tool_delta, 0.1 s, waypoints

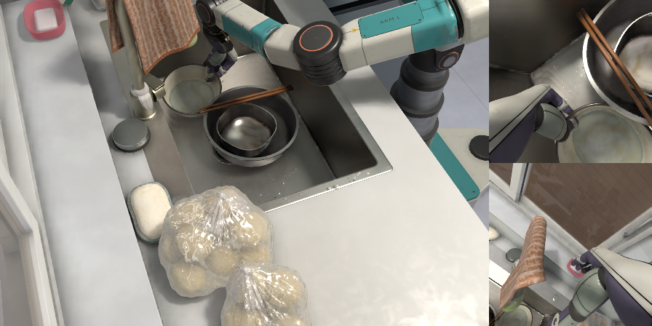R -187 624 982, 0 100 0, -94 0 -35, 93, tips 15 -10 122, 21 103 119, 4 105 123, -13 105 119, -28 101 98. L -105 1078 1068, -55 80 -24, -65 -59 -48, 0, tips 18 -46 121, 21 -60 122, 1 -55 122, -11 -50 117, -27 -57 107. Camera 1145, -1 81 59, 100 1 0

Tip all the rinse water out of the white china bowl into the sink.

R499498500500500500500 L492512470502499498500t505462471i499525491m504513494r500500500l500500500
